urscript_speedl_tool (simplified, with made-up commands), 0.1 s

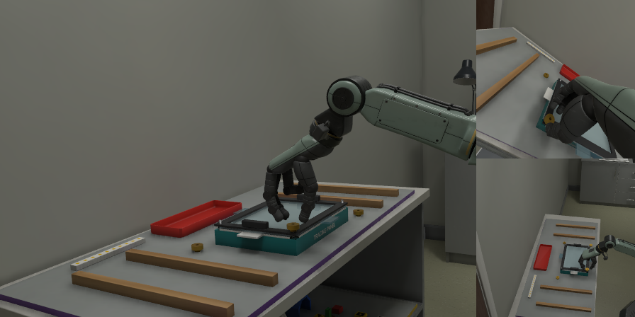R 93 272 1042, 0 100 -1, -80 0 60, 31, tips 19 31 148, 31 82 149, 8 81 150, -13 49 79. Base. Camera 370, -1 15 99, 100 6 0

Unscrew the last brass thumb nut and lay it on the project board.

speedl(in_tool([0.000, 0.000, 0.000, 0.05, -0.03, 1.22]), a=5)
rq_move(185)
set_thumb([0.000, 0.000, 0.000])
set_index([0.000, 0.000, 0.000])
set_middle([0.000, 0.000, 0.000])
set_ring([0.000, 0.000, 0.000])
set_base([0.000, 0.000, 0.00])
